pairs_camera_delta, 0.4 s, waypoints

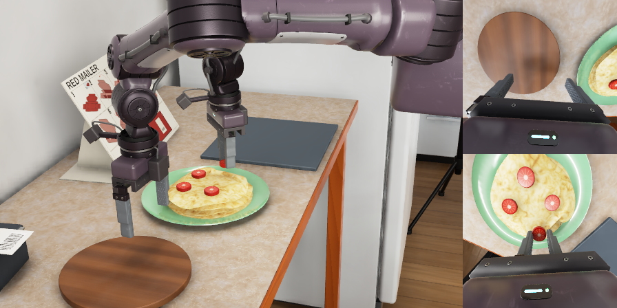R -9 11 1373, 4 91 41, -35 -37 86, 28. L -151 106 1123, 3 91 41, 41 -38 83, 110. Base. Camera 644, -3 -91 -41

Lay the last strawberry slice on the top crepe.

R: position x=-5 y=+33 z=-4 rotation rx=+0.2 ry=-0.1 rz=+0.3 grip=+18 | L: position x=+0 y=+0 z=+1 rotation rx=+0.0 ry=+0.0 rz=+0.1 | base forward=+0 left=+0 turn_left=+0.0
